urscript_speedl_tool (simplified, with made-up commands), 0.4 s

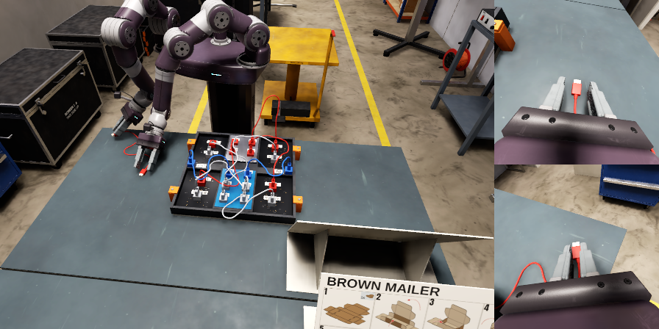R -546 797 1042, -66 64 -38, -49 1 87, 17. L -388 809 838, -23 56 -79, -96 0 28, 44. Base. Camera 837, 0 69 72, 100 0 0

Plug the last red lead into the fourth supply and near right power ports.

right: speedl(in_tool([0.000, 0.000, 0.000, 0.00, 0.00, 0.00]), a=5)
right: rq_move(255)
left: speedl(in_tool([-0.015, 0.001, 0.010, 0.00, 0.00, 0.00]), a=5)
left: rq_move(136)
set_base([0.000, 0.000, 0.000])
